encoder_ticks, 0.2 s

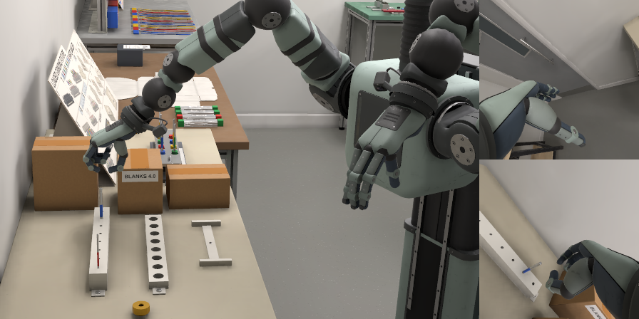R joints 135 -11 -33 105 -22 9 18, 578 -331 130, 11 -4 -99, 95 -30 12, 7, tips 15 25 91, 15 54 92, 6 36 62, -8 33 55. L joints 166 55 44 99 80 -13 -43, 470 382 330, 0 0 -100, -97 -23 1, 81, tips 13 10 103, 18 -89 104, 3 -89 105, -11 -90 102. Torso joints 727. Base. Camera 1155 1148 718, -49 -80 -33, -86 51 4
3587,1917,1676,3247,1803,2156,2254,7,15,25,91,15,54,92,6,36,62,-8,33,55,3935,2671,2549,3170,2957,1896,1556,81,13,10,103,18,-89,104,3,-89,105,-11,-90,102,727,0,0,2048

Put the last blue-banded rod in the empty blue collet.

3554,1916,1694,3215,1812,2165,2261,7,15,25,91,15,53,92,6,36,61,-8,34,54,3936,2671,2549,3171,2957,1895,1557,81,13,10,103,18,-89,104,3,-89,105,-11,-90,102,727,0,0,2048
